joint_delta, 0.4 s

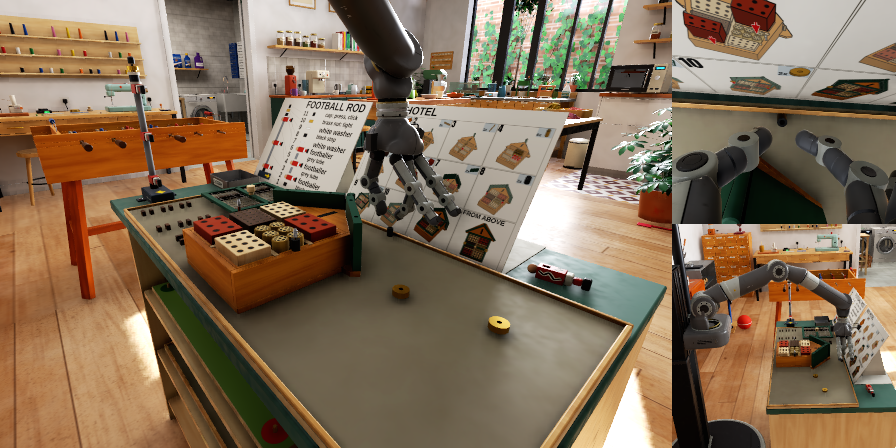R joints -10 64 -6 61 -15 65 83, 762 72 76, -1 -6 -100, -7 -100 6, 23, tips 0 -24 176, 30 124 157, 0 22 178, -30 122 159. Torso joints 768. Camera 186 -328 309, 67 65 -36, 69 -72 0

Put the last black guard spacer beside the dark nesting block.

R503514503501509476506494t500502500i500500499m500498500r500502498
